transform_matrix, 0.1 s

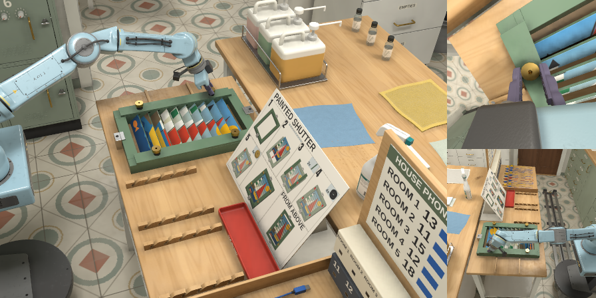R 838 102 908, 45 -13 -89, -28 -96 0, 27. Base. Camera 329 -1312 1968, 28 69 -67, 93 -36 2
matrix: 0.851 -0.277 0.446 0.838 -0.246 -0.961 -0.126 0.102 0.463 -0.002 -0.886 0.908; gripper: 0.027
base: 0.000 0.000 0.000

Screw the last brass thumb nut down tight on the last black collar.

matrix: 0.845 -0.301 0.442 0.839 -0.268 -0.954 -0.137 0.101 0.462 -0.003 -0.887 0.908; gripper: 0.000
base: 0.000 0.000 0.001
